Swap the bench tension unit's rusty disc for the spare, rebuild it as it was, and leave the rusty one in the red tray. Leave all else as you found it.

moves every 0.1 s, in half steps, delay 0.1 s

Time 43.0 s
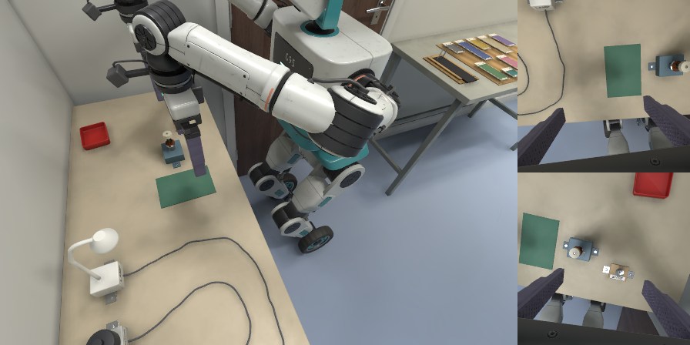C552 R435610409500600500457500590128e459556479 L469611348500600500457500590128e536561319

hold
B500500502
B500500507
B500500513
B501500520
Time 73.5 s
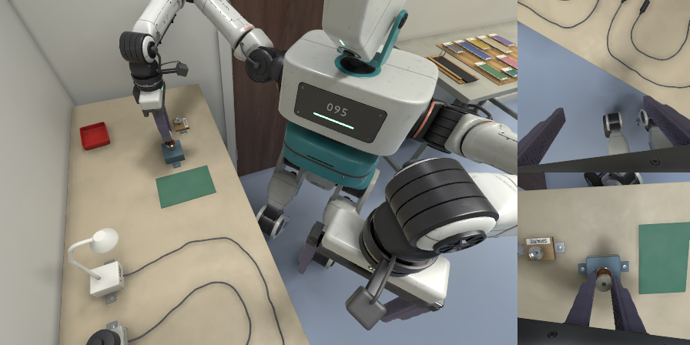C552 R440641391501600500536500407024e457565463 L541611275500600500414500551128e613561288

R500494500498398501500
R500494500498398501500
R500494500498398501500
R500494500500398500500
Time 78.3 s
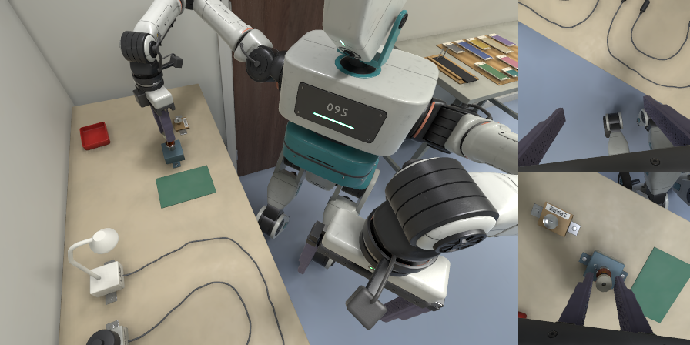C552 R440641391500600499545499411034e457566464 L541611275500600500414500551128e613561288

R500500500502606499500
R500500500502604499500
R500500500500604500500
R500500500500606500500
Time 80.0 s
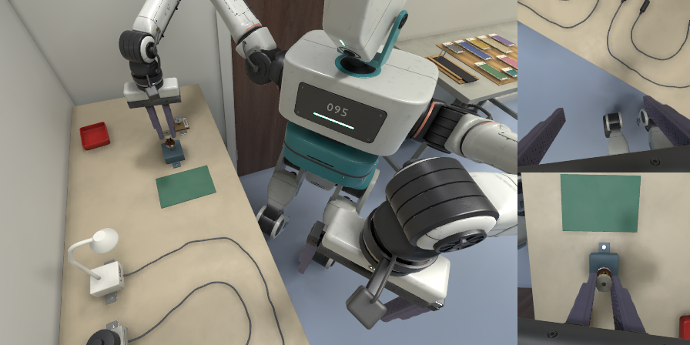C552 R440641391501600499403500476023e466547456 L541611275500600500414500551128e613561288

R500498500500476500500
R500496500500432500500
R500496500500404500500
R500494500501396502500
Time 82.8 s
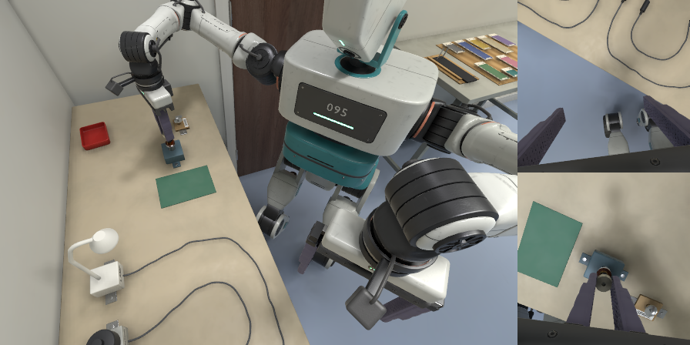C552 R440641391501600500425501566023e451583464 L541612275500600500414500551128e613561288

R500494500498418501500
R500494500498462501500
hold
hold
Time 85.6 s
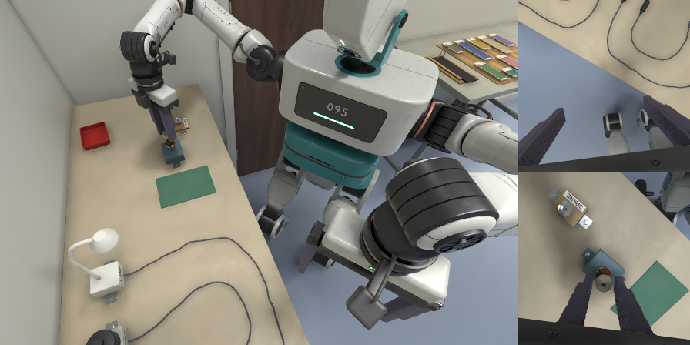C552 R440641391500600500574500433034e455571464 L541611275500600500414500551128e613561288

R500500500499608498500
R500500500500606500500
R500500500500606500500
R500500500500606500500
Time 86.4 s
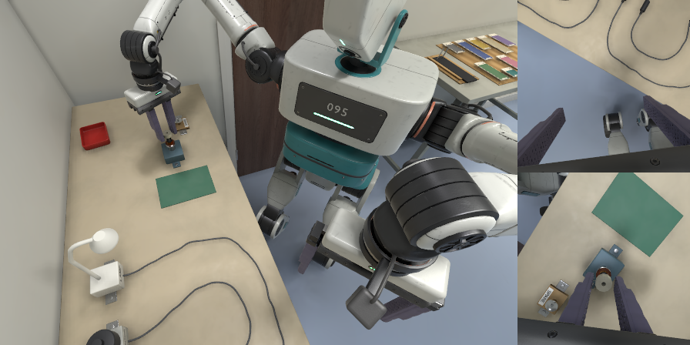C552 R440641391500600499421500439034e463552459 L541611275500600500414500551128e613561288

R500500500502600499500
R500500500500562500500
hold
hold
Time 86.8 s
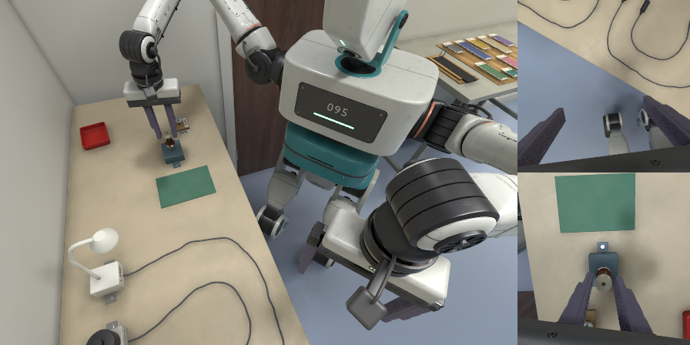C552 R440641391500600500401500483034e466547456 L541611275500600500414500551128e613561288

R500500500500500500466
R500498500500500500500
hold
R500500500
hold
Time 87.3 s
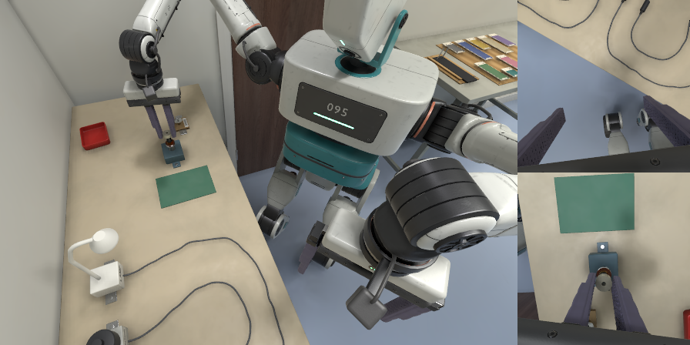C552 R440641391500600500401500483025e466547456 L541611275500600500414500551128e613561288

hold
R500500500500492500500
R500500500500454500500
R500498500500414500500
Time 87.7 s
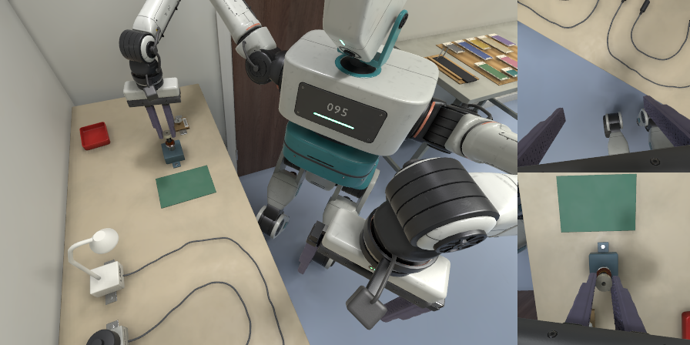C552 R440641391500600500405500468024e465549457 L541612275500600500414500551128e613561288

R500496500500396500500
R500494500498394501500
R500494500498394501500
R500494500500392500500
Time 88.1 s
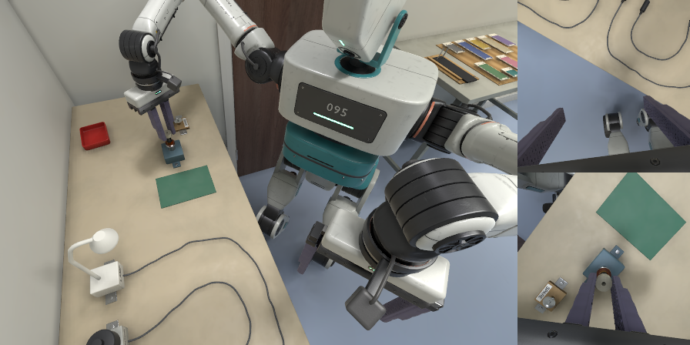C552 R440641391501600500458500409024e460558462 L541612275500600500414500551128e613561288

R500494500500392500500
R500494500498394501500
R500494500498394501500
R501494502498392501500
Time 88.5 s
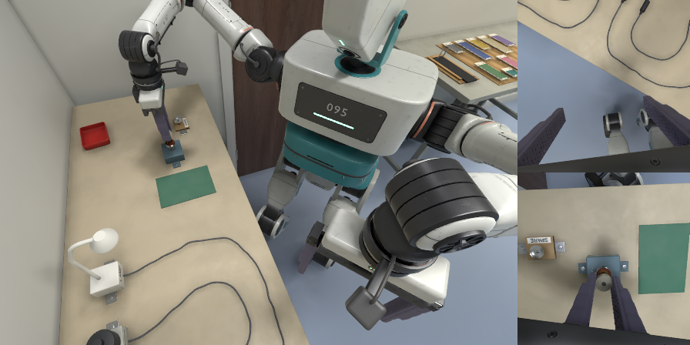C552 R440640391501600500538500407024e456567464 L541611275500600500414500551128e613561288

R501494502498392501500
R501494502498394501500
R501494502500394500500
R501494502501394502500
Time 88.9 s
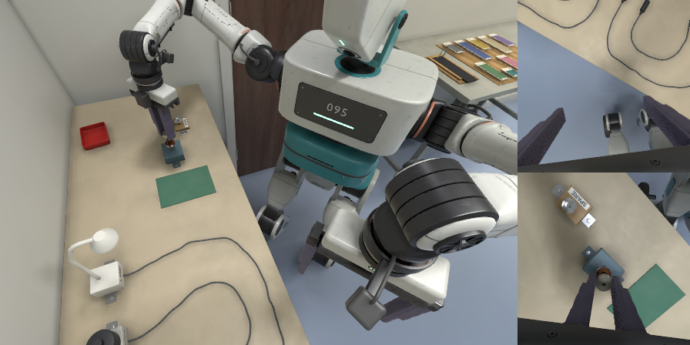C552 R440640390501600500594499465024e454573465 L541611275500600500414500551128e613561288

R501494502498394501500
R501494502500392500500
R499494503501392502500
R499494503500394500500
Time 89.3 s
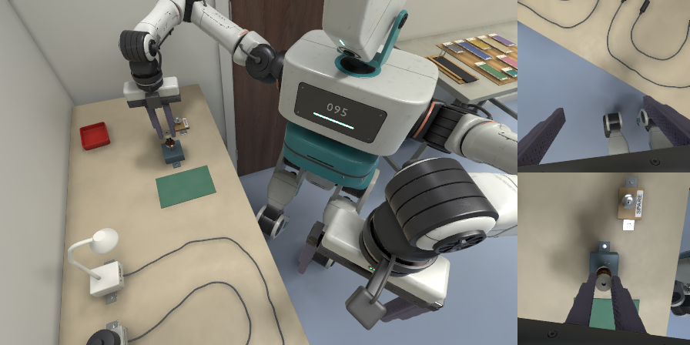C552 R440640390501600499589500545024e453578465 L541612275500600500414500551128e613561288

R498494501500394500500
R498494501499392503500
R498494501499392503500
R498494501499394503500
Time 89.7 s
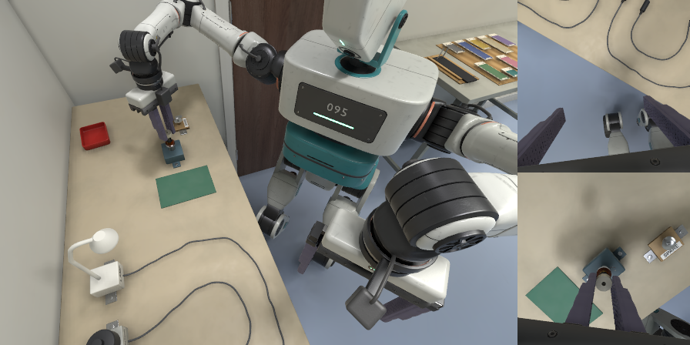C552 R440640391501600500528500596024e452581465 L541612275500600500414500551128e613561288

R498494501499394503500
R498494501499392503500
R498494501500392500500
R498494501500394500500
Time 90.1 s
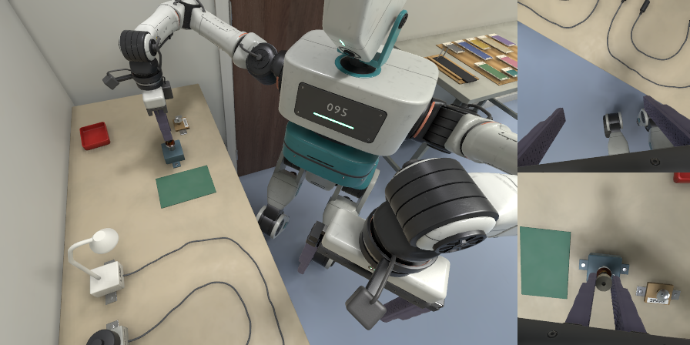C552 R440640391501600500449501586024e451583464 L541612275500600500414500551128e613561288

R500496500499394503500
R500496500498400501500
R500502500500438500500
R500502500500478500500
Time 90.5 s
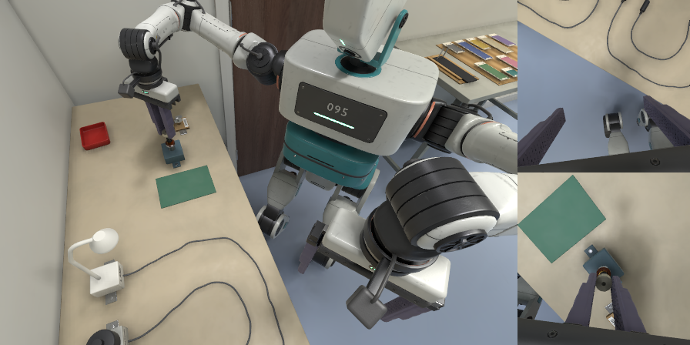C552 R440640391501600499407501536024e451584464 L541611275500600500414500551128e613561288

hold
hold
R500490500
R502478499500504500500
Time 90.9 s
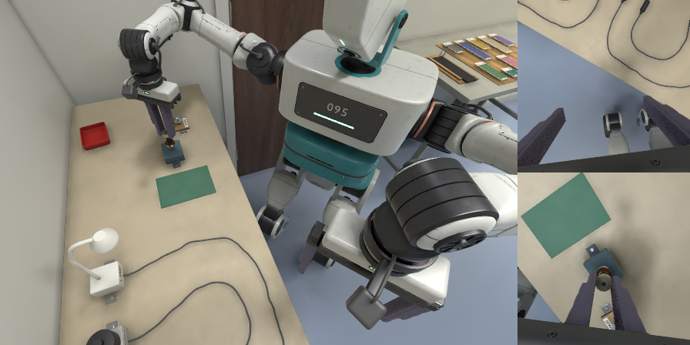C552 R440639391500600499406501534024e451584464 L541612275500600500414500551128e613561288

R509468488500512500500
R518466475500522500500
R523480465502530499500
R526494461502534499500
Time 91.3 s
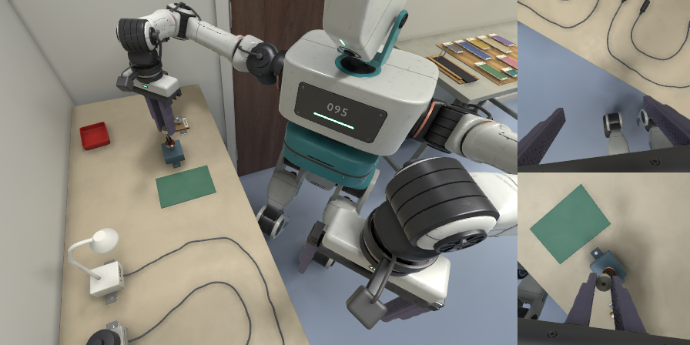C552 R443633386500600499412500548024e444593456 L541611275500600500414500551128e613561288

R525502464500530500500e471542445 Le500500500
R522502470500524500500e481508465
R520500471499524498500e486502469
R522504468499528498500e484502463
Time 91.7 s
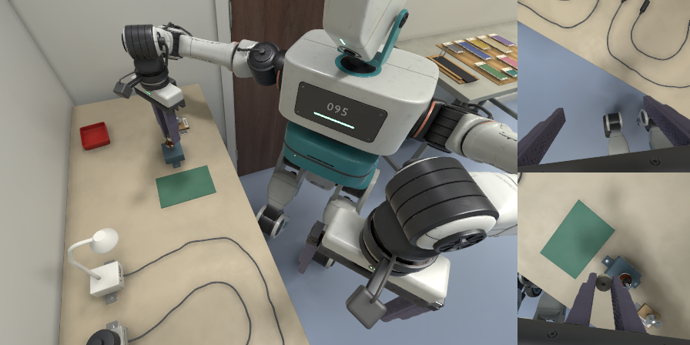C552 R448633379500600500424500565024e439599446 L541611275500600500414500551128e613561288

R526506461500532500500e484504458
R529510459500534500500
R529516459499534498500
R527528460499534498500
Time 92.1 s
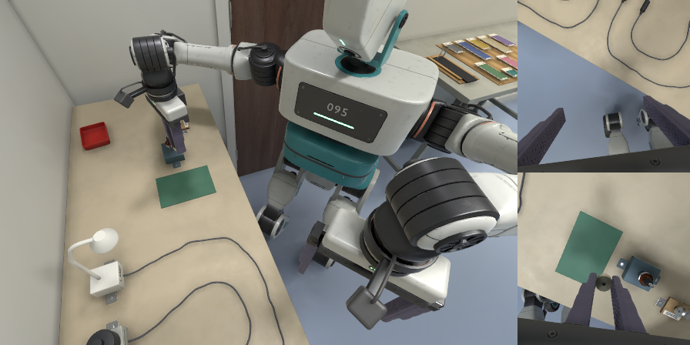C552 R454635370500600500443500582024e436600435 L541611275500600500414500551128e613561288

R527542463499534498500e495508473
R522566470497532499500
R514584477498528501500
R507582489500518500500
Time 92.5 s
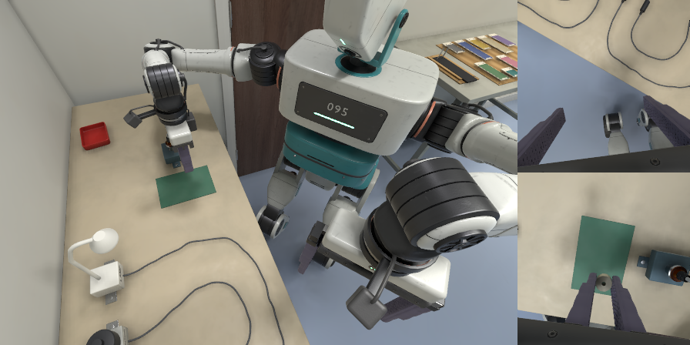C552 R459649363500600500465500594024e436604431 L541611275500600500414500551128e613561288

R502568496500510500500
R500546500
R500528500
R500512500
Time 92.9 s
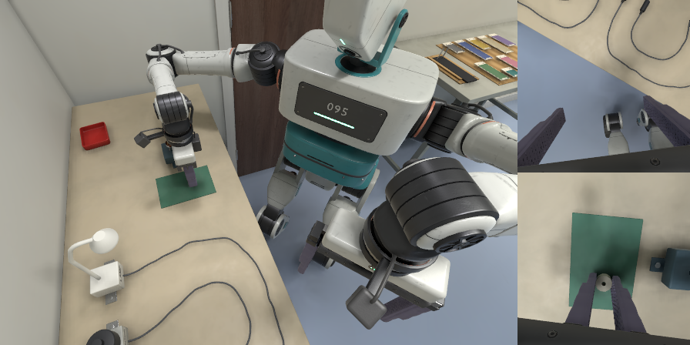C552 R459660363500600500469500595024e436607433 L541611275500600500414500551128e613561288

hold
R500500500
hold
R500500500500500500516
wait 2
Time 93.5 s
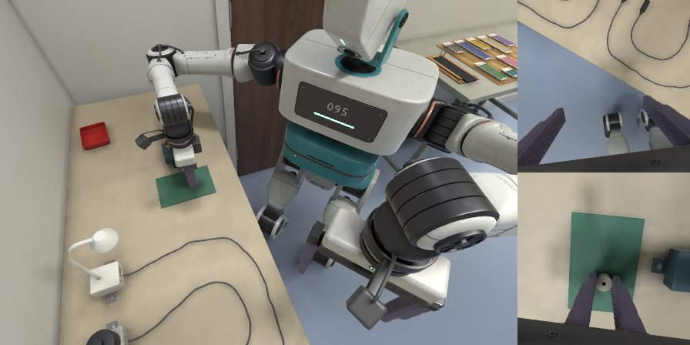C552 R459661363500600500469500595024e436607433 L541611275500600500414500551128e613561288

hold
R500498500500500500495
R500482500
R500462500
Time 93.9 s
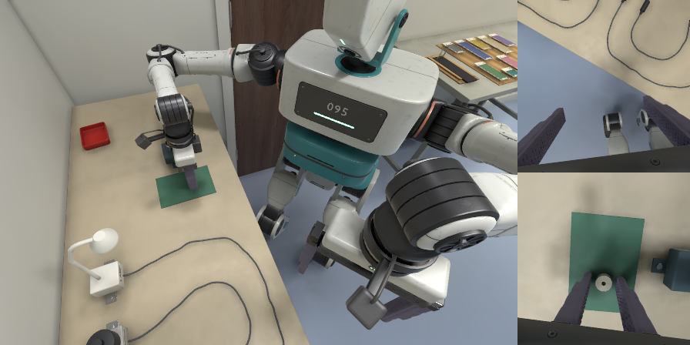C552 R459659363500600500469500595040e436606433 L541611275500600500414500551128e613561288

R498436504500504500500
R491414512500508500500
R478414530500516500500
R467426550502524499500
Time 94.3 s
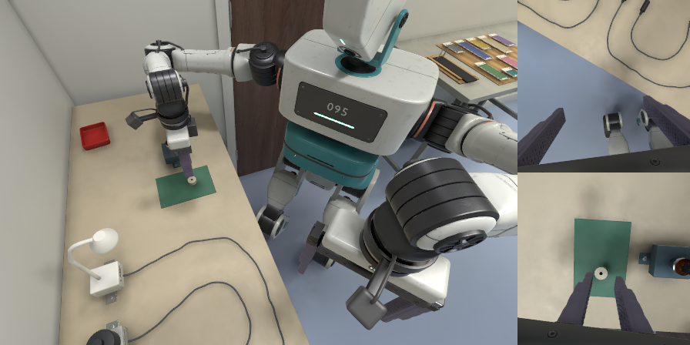C552 R457642366500600499476501597035e436602433 L541612275500600500414500551128e613561288

R454452567502530499500
R446476577500534500500
R444496581500534500500
R447510579502534499500
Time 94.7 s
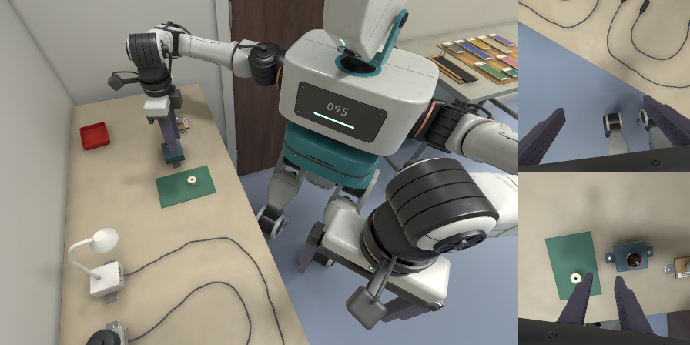C552 R446636382500600499500501600035e442595453 L541611275500600500414500551128e613561288

R460532557502526499500
R478552532501516502500
R491550512501508502500e515494521
R498534504e506504510
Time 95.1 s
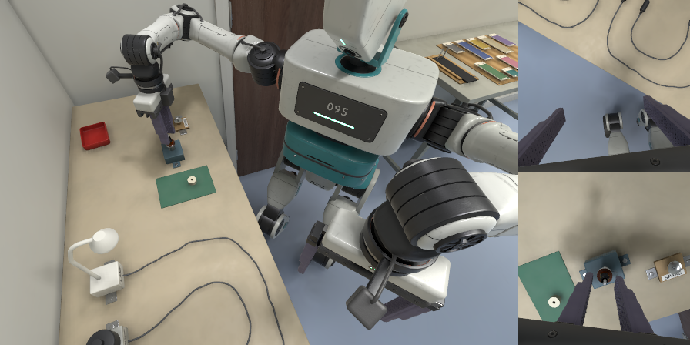C552 R440645391501600500515500599035e449591464 L541612275500600500414500551128e613561288

R500518500
R500506500
hold
hold
R500500500500500500464
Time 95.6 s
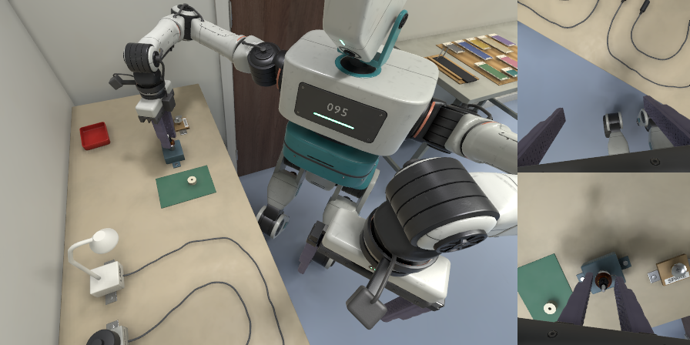C552 R440647391500600500515500599035e450591465 L541611275500600500414500551128e613561288

hold
hold
hold
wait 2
R500498500
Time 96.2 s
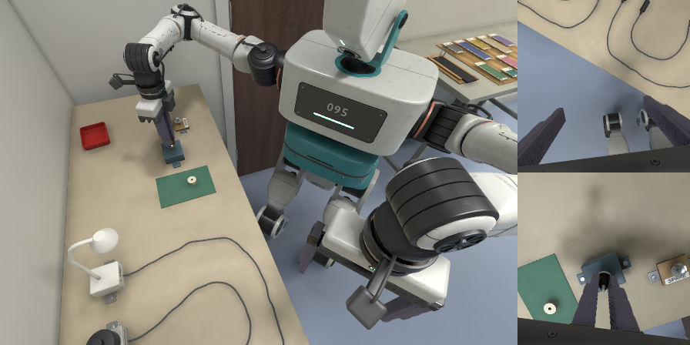C552 R440647391500600500515500599015e450591465 L541611275500600500414500551128e613561288

R500482500
R500464500
R500454500
R501452497
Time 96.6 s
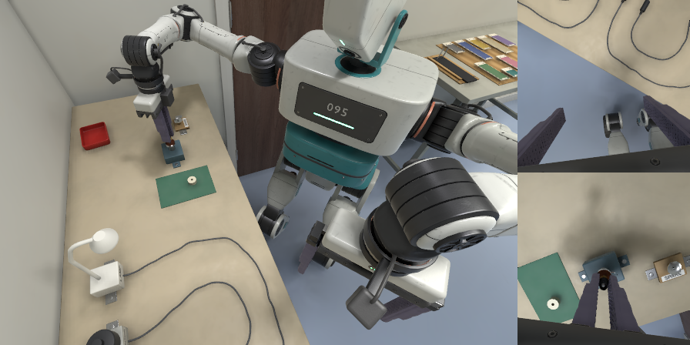C552 R440640391500600499515501599015e449591463 L541611275500600500414500551128e613561288

R507454477
R510462452
R514482426
R519504411
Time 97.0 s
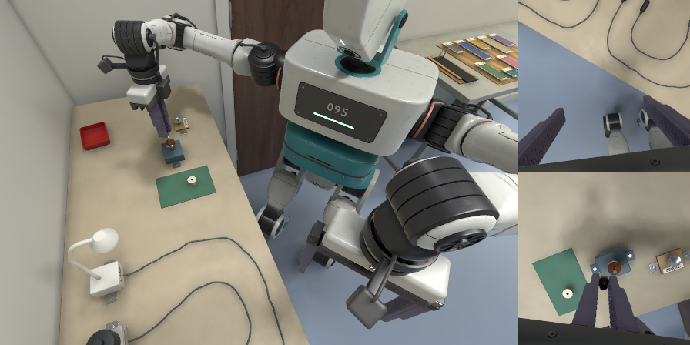C552 R442633381501600500515500599015e441596449 L541611275500600500414500551128e613561288

R519530416
R515554428
R510578454
R505590478
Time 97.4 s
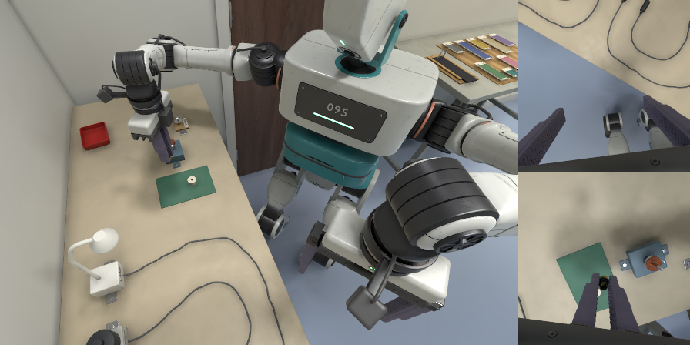C552 R445644365500600501515499599015e436603435 L541612275500600500414500551128e613561288

R501582495
R500566500
R500544500
R500526500
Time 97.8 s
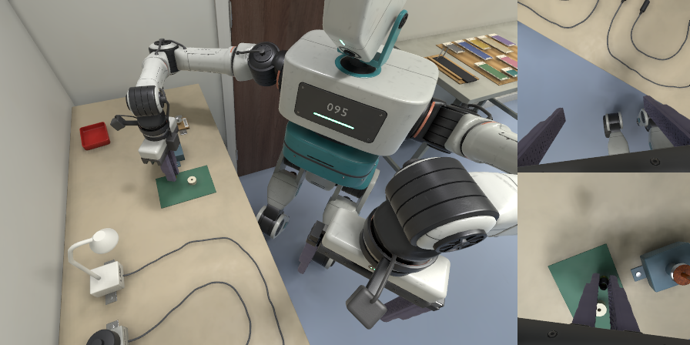C552 R446659365500600500515500599015e437605438 L541611275500600500414500551128e613561288

R500512500
hold
hold
R500500500500500500519
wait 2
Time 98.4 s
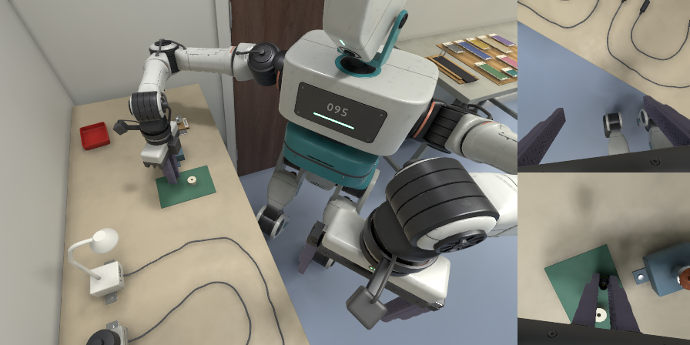C552 R446660365500600500515500599015e437605438 L541611275500600500414500551128e613561288

hold
hold
hold
R500492500500500500508
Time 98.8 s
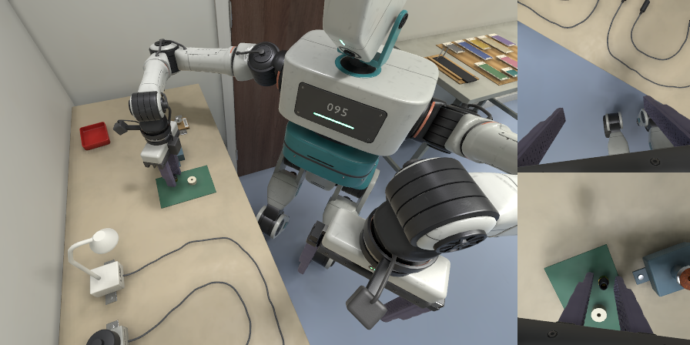C552 R446660365500600500515500599034e437605438 L541611275500600500414500551128e613561288

R500474500
R500450500
R499428503e495484489
R498418513e496478498
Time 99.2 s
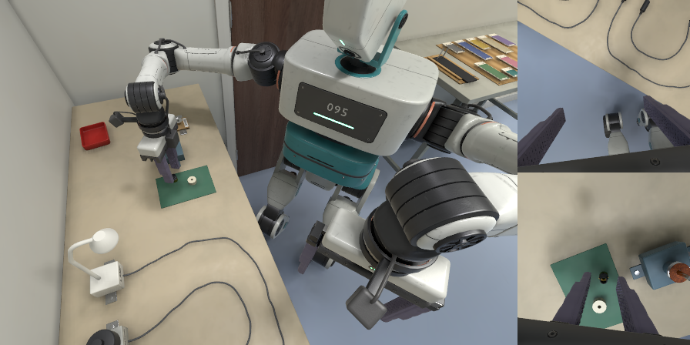C552 R445650365500600499515501599042e437603437 L541611275500600500414500551128e613561288

R493420530
R487436552
R485462572
R483488583
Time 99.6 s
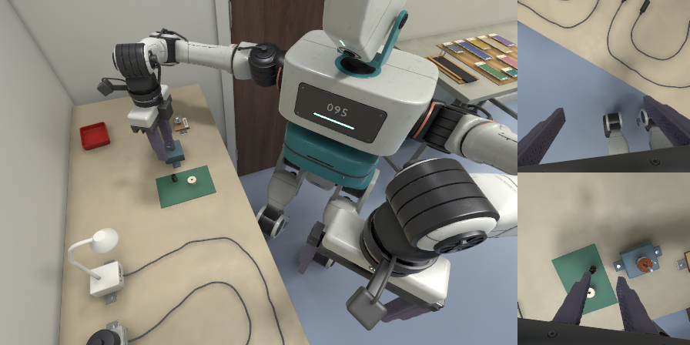C552 R444637373500600499514501599042e438599441 L541612275500600500414500551128e613561288

R483512583
R485532568
R492546540
R496548516
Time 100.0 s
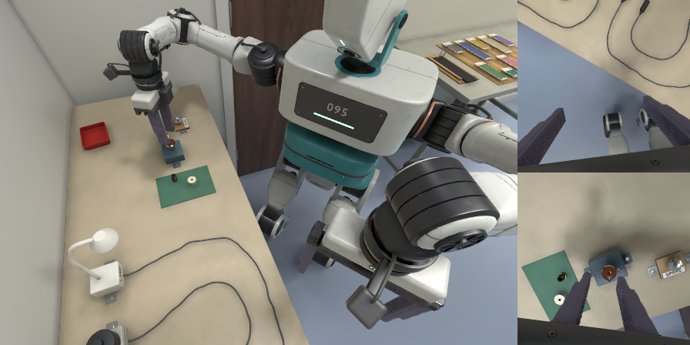C552 R440642390500600499515501599042e449591463 L541611275500600500414500551128e613561288

R499540505
R500526500
R500512500
hold
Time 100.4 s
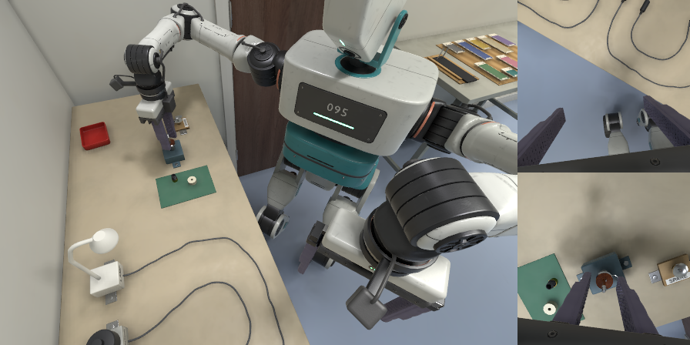C552 R440648391500600500515500599042e450590465 L541611275500600500414500551128e613561288

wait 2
R500500500500500500460
R500500500500500500460
R500500500500500500460
R500500500500500500464
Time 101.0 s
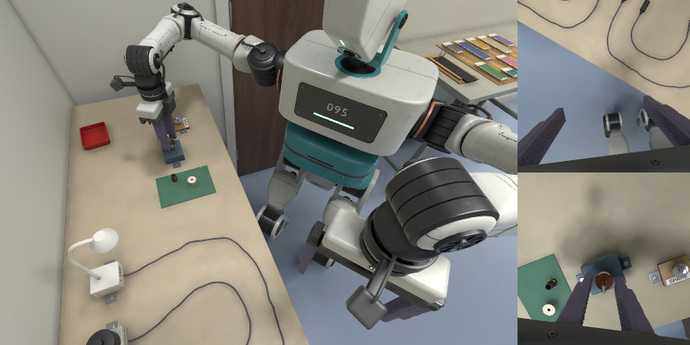C552 R440648391500600500515500599027e450590465 L541611275500600500414500551128e613561288

hold
hold
R500490500
R500472500
R500456500
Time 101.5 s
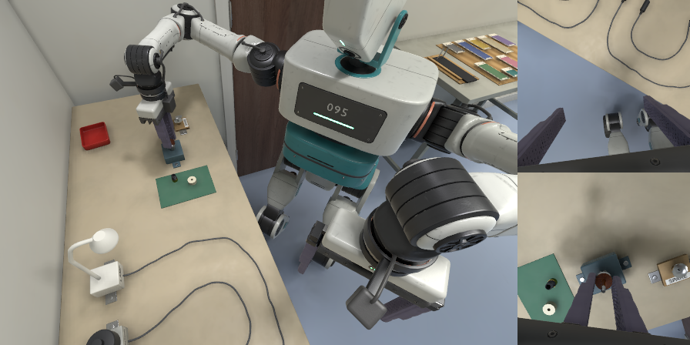C552 R440647391500600500515500599027e450590464 L541611275500600500414500551128e613561288

R500450500
R488452503
R465458507
R439472516
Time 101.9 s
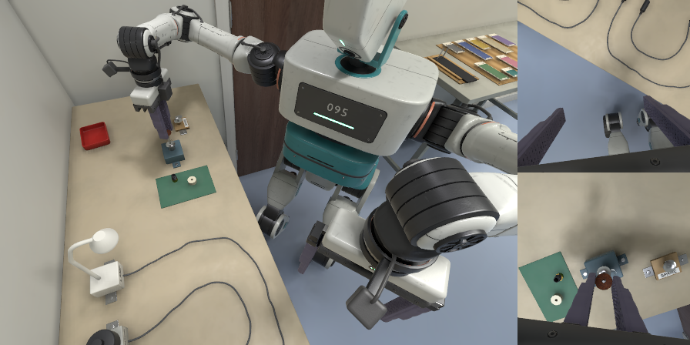C552 R438636391500600499515500599027e448592462 L541611275500600500414500551128e613561288

R419492521
R407506521
R404510523
R402510524
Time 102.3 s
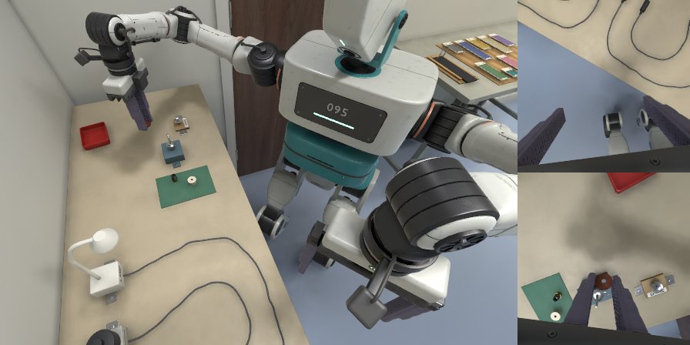C552 R420634395502600499515500599027e447592460 L541611275500600500414500551128e613561288

R402510524
R402510524
R401508522
R403510521
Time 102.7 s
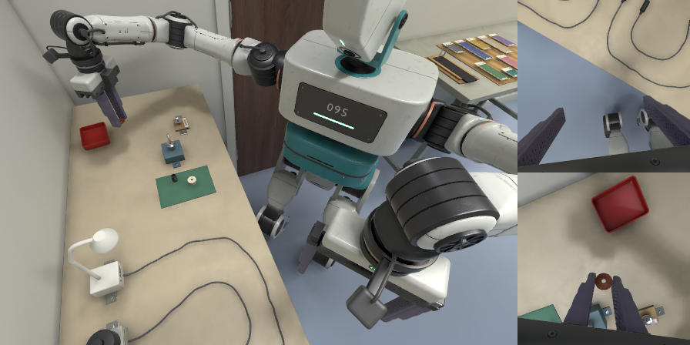C552 R398636401502600499515501599027e442596453 L541611275500600500414500551128e613561288

R403512521
R409524523e479512450
R423548519e487506459
R441560515
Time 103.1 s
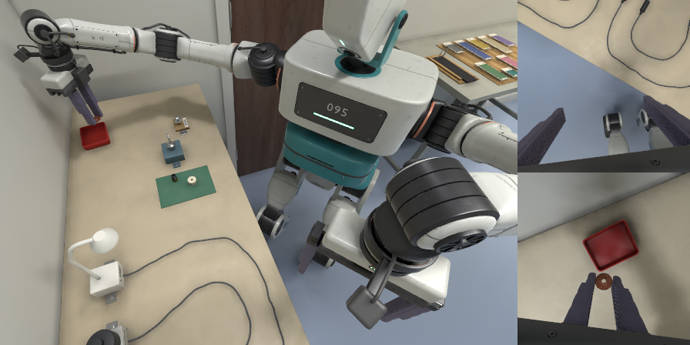C552 R378641405502600499515501599027e438599441 L541611275500600500414500551128e613561288

R466562506
R485548502
R496522500
hold
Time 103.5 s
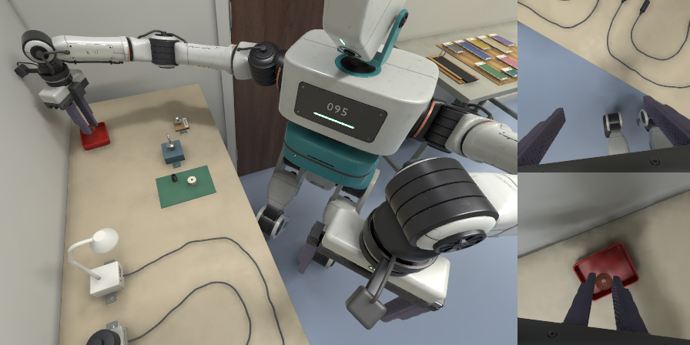C552 R372652407501600500515500599027e437601440 L541612275500600500414500551128e613561288

hold
hold
R500524500
R500546500
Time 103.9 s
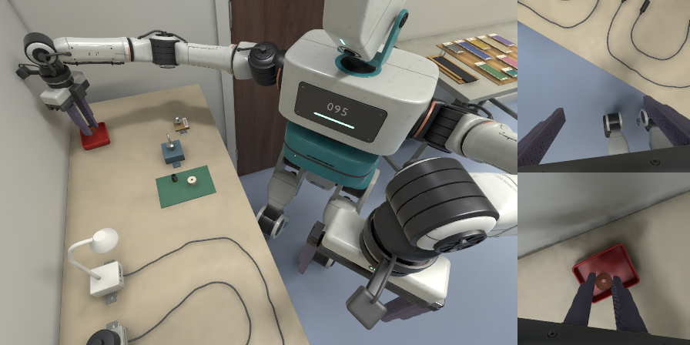C552 R372654406500600500514500599027e438601440 L541611275500600500414500551128e613561288

R500542500
R500524500
R500510500
hold
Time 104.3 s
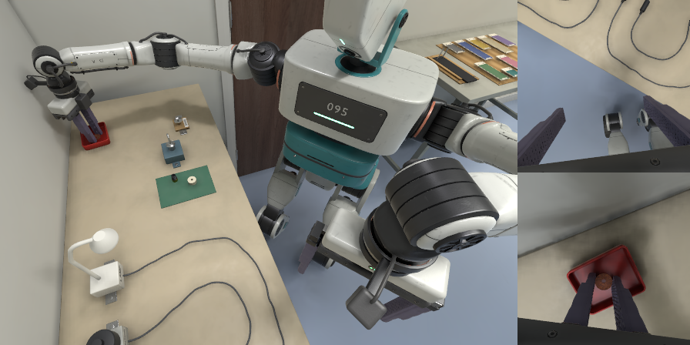C552 R372661406500600500515500599027e438602441 L541611275500600500414500551128e613561288

hold
R500500500500500500511
hold
hold
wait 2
